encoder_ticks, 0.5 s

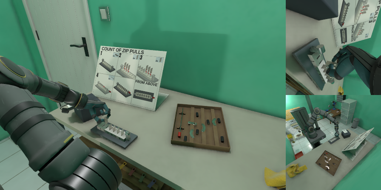R joints -102 44 -48 101 -22 59 64, 346 275 62, 0 -60 -80, 100 -3 2, 4, tips 16 27 91, 15 50 92, 5 38 55. Torso joints 505. Base. Camera -45 -219 507, 70 53 -48, 58 -81 -5
884,2546,1502,3192,1792,2724,2772,4,16,27,91,15,50,92,5,38,55,505,0,0,2048

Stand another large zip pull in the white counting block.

888,2554,1509,3192,1797,2716,2776,0,16,30,89,16,46,90,5,37,56,505,0,0,2048
